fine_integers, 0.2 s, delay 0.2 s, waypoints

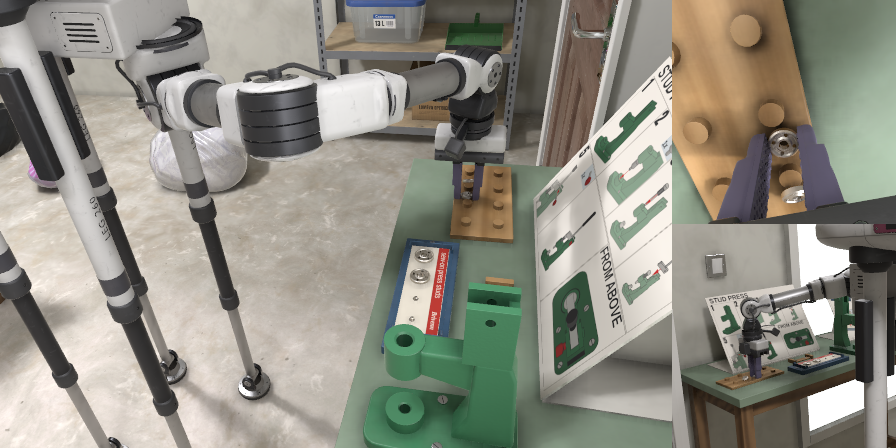R 715 91 23, 1 0 -100, -100 -5 -1, 21. Camera 776 -756 596, -27 75 -60, 95 29 -8
71482,9095,2322,-22669,21630,-29,2070

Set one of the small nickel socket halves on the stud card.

70985,5588,5990,-22677,21713,-15,1700
